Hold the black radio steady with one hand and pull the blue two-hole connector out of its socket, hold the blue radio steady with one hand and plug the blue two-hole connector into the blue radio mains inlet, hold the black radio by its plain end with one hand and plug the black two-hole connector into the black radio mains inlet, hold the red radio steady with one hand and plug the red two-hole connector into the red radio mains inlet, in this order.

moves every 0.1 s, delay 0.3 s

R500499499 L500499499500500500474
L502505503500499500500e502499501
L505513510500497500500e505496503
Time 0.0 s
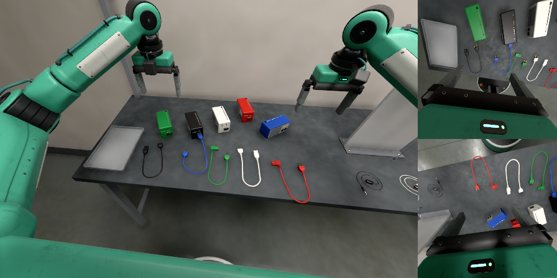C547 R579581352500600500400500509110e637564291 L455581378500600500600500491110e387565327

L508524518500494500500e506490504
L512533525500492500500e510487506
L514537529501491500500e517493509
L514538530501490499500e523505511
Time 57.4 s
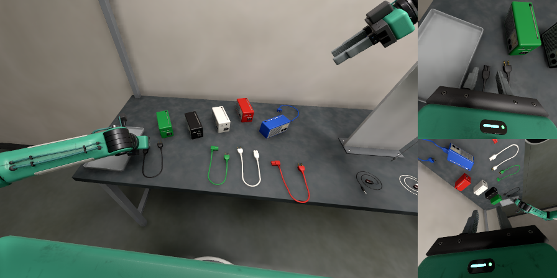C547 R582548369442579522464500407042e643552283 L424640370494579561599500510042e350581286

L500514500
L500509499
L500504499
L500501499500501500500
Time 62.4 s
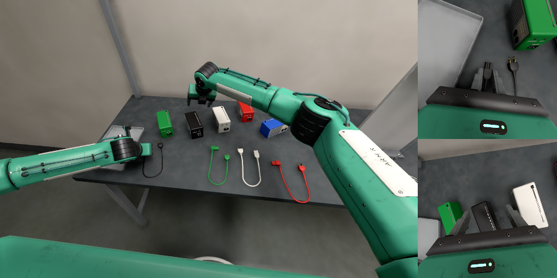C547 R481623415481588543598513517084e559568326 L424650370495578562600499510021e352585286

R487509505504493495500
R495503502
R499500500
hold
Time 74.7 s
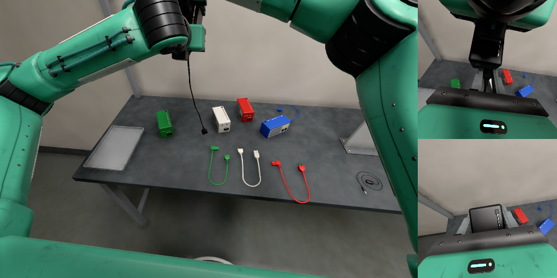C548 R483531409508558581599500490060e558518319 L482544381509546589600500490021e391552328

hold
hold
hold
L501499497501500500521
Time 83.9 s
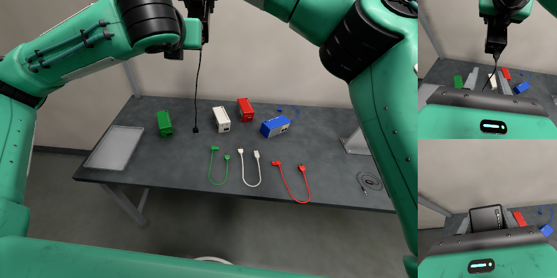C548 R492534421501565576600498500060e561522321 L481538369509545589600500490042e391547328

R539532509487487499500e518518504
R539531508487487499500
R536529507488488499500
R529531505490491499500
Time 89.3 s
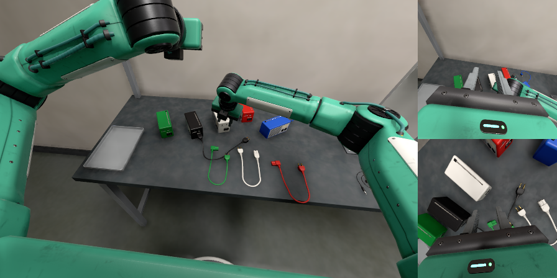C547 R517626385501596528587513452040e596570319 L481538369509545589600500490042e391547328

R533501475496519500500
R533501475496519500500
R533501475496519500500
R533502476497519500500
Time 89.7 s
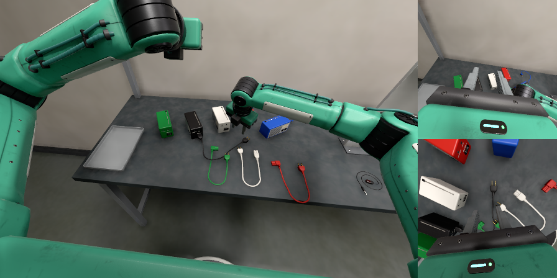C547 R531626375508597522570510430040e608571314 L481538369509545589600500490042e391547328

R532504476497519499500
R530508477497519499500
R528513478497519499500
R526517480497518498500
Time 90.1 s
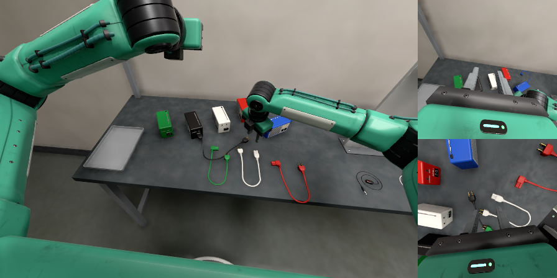C547 R546627365513598514547507412040e618572307 L481538369509545589600500490042e391547328

R525521481497518498500
R522522484498517498500
R516518488499513498500e506506493
R510512491499509498500
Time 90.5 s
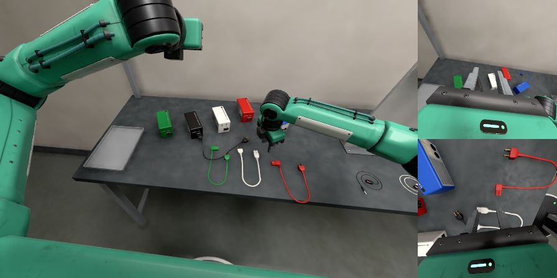C547 R558633357518598506521502402040e626576300 L481538369509545589600500490042e391547328

R504505495500505499500
R501502498
R500500499
hold
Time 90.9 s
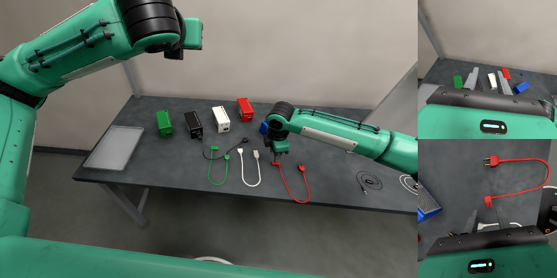C547 R564640352521598501504500400040e628578298 L481538369509545589600500490042e391547328

R500499499
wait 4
R499499500
hold
R499499500
hold
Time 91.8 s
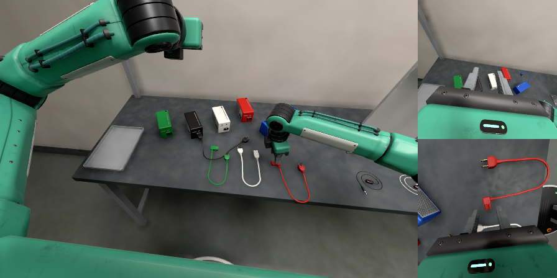C547 R564641352521598501503500400040e628578298 L481538369509545589600500490042e391547328

hold
R499509499
R498520498
R498524498
R499520499
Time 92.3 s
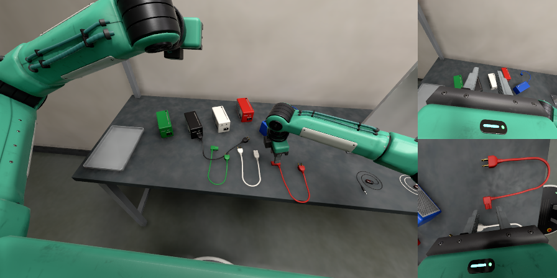C547 R564641353521598501503500400040e627579298 L481538369509545589600500490042e391547328

R499516499500500500500
R500511499
R500505499
R500503499500500500460
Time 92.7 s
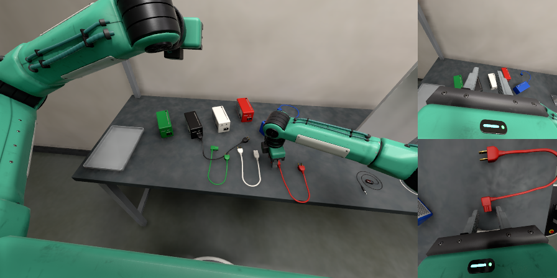C547 R563651352521598501503500400040e626583298 L481538369509545589600500490042e391547328

hold
hold
hold
hold
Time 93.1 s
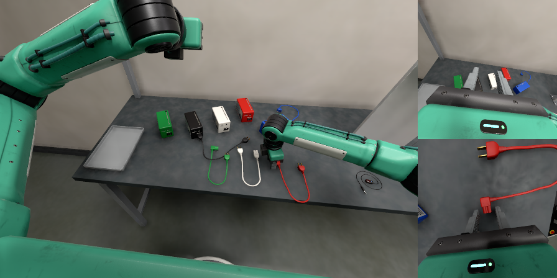C547 R563652353521598500503500400018e626584298 L481538369509545589600500490042e391547329

hold
L502500499496498500490
L505501498491495499500e510487504
L508502498487493497500e515480504
R501501499 L508502497486491497500e516476503
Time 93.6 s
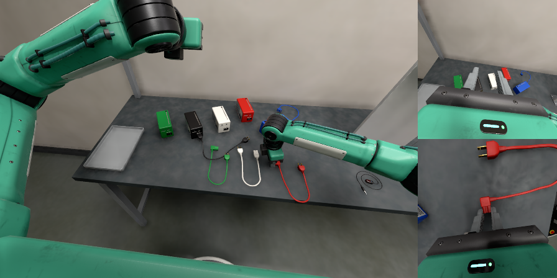C547 R563652353521598500503500400017e626584298 L481538369508545589600500491042e392547329

R501490499 L509503497484491497500e518477503
R501475499 L509502496484491497500e516478502
R500458499 L508502495485491497500e516479501
R500448499502500499500 L508501495485491497500e515480500
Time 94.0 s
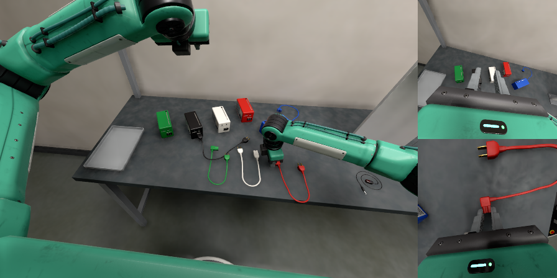C547 R563652352521598500503500400017e626584298 L484539369502559581600496500032e397540330

R503444499504500499500 L508501495484491497500e515480499
R505445499506500499500 L509501496484491497500e515481499
R507445499507500499500 L509501496485490498500e516482499
R507446499507500499500 L509501495486489499500e518483499
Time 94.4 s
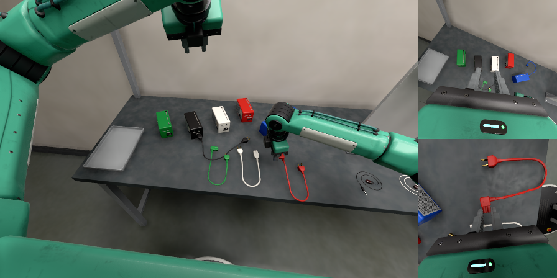C547 R564634352521598503504502400017e629574298 L488540367495578562598493517032e405528330

R507445500507500499500 L508501495486489500500e519482498
R506446500508500499500e507468495 L508501495486489501500e520482497
R507445499508500499500e507462493 L508501495486488501500e521483497
R507444499508500499500e507459491 L508500495486488501500e523485498
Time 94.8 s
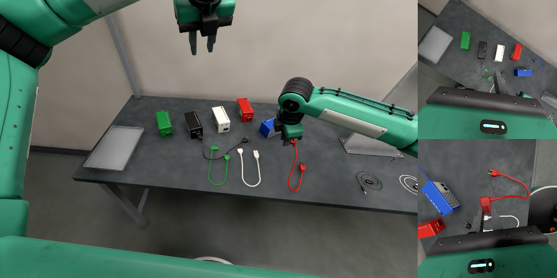C547 R567611352522597513504513401017e633564295 L492541366489590542594496534032e412520329

R506444499508500499500e504461492 L508499495486489501500e522486497
R504446500509499497500e501461492 L508500495486489501500e522487497
R499453500509498492500e494458497 L508499495486488501500e523489497
R493458501509497488500e487453501 L507499495487489501500e523491498
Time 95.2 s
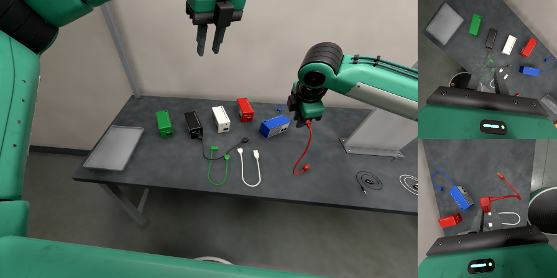C547 R570587353523594525504524403017e636547291 L496542364482596519587506549032e421512328

R488472502508496485500e481459506 L505499496490491501500e519495499
R485484502507495483500e477464510 L504500497492493501500e515497500
R483492502506495483500e474468512 Le509499500
R483494502506495483500e471469512 L500499498499499500500
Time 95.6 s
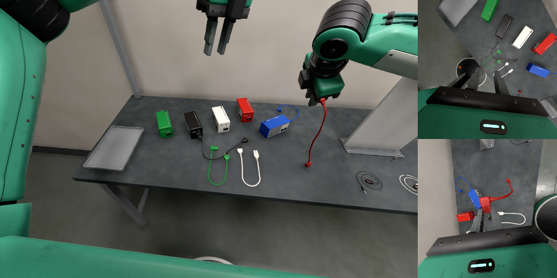C547 R569568353533586538511536407017e631528291 L500541362479598497578519560032e429508327

R483494501506495483500e468469511
R482493501506495483500e465468510
R482493501505495483500e462470510
R482493501505496482500e458470509
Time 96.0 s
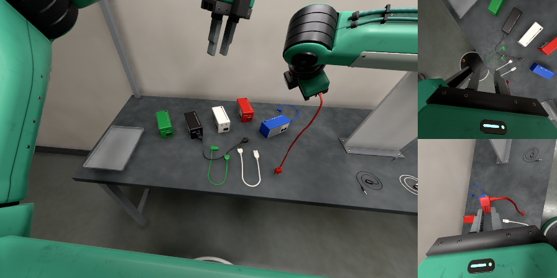C547 R563565355550571549528540413017e619514295 L501542362479597490574523563032e431507326

R483493501504497482500e453470508
R483493500503498482500e450473507
R482493500503499482500e447475505
R482493500503500482500e444478503
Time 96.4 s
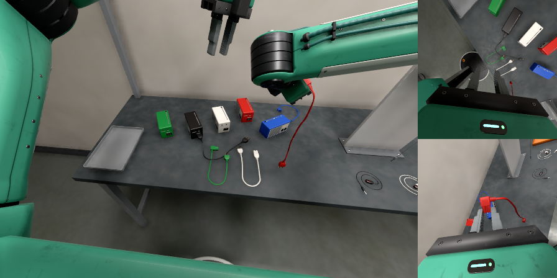C547 R556563356563552557544537418017e601500298 L501541362479597490574523563032e431507326

R482493500503500482500e442480501
R482493499503499482500e442484499 L501499499
R482493499503499482500e441487497 L512500498e513495498
R483493499503499483500e444491496 L524500496e525489494
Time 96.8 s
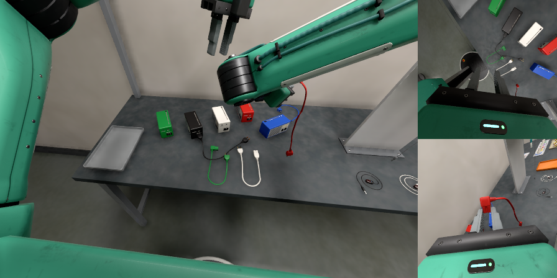C547 R549561356573534560553529420017e584492299 L501541362479597490574523563032e431507326

R487494499503499486500e458497498 L537499494e539484489
R492496499502500490500 L546499493e549484485
R497497499501500495500 L551499493e554493487
R500499499500500498500 L551500493e553504491
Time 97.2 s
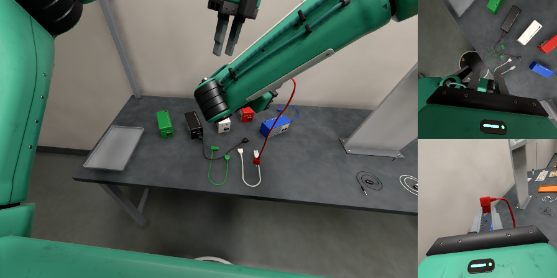C547 R542558356578511562560517422017e560486297 L506542362479597490574522563032e437505325

R500499499 L549500493e553512493
L545500494e552515491
R499499499 L534500495
L523500495
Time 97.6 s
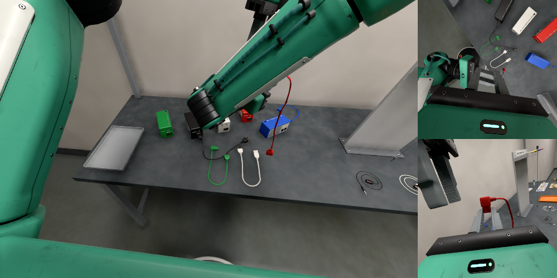C547 R540557357578502562561513422017e552486297 L529541359479597490574523563032e463502319

L511499497
L503499499
L500499499
hold
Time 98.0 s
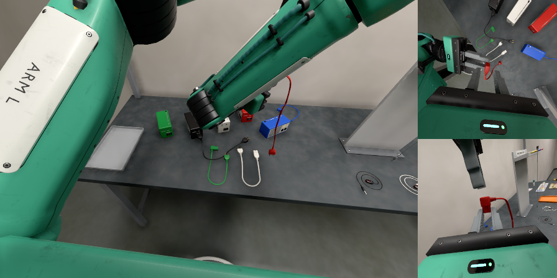C547 R539557357578502562561513422017e552486297 L543542358479597490574522563032e476506316

hold
hold
hold
hold
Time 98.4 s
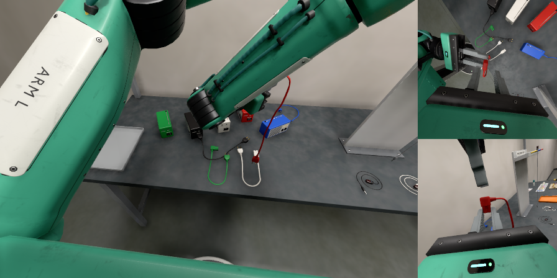C547 R540557357578502562561513422017e553486297 L544542358479597491575522563032e477506315

L497500499
L496500499
hold
hold
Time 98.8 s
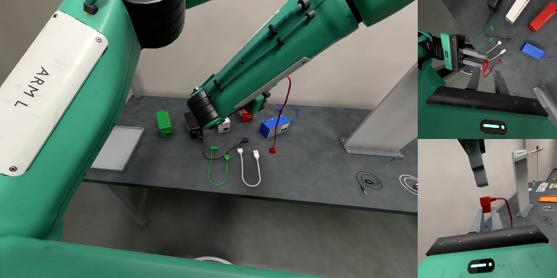C547 R540557357578502562561513422017e553486297 L543542358479597491575522563032e477506315

hold
hold
hold
L495505498
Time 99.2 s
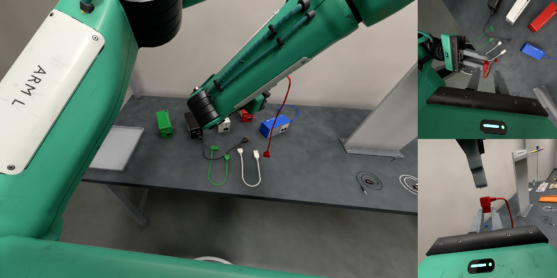C547 R539557357578502562561513422017e553486297 L543542358479597491574522563032e476506316

L491511497
L491514497
L494514497
L497512497
